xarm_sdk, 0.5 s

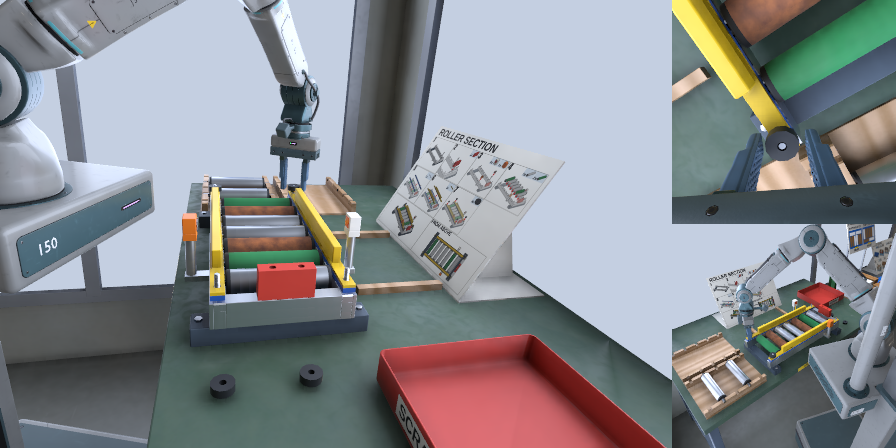R 410 430 96, -1 1 -100, -100 7 1, 39. Base. Camera 601 -544 367, -7 94 -34, 99 11 9
arm.set_servo_cartesian([410.0, 429.9, 96.3, 179.5, 0.5, -93.8])
arm.set_gripper_position(299)
base.move(0.0, 0.0, 0.0)

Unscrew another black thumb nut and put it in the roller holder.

arm.set_servo_cartesian([410.0, 430.3, 96.0, 179.8, 0.0, -162.0])
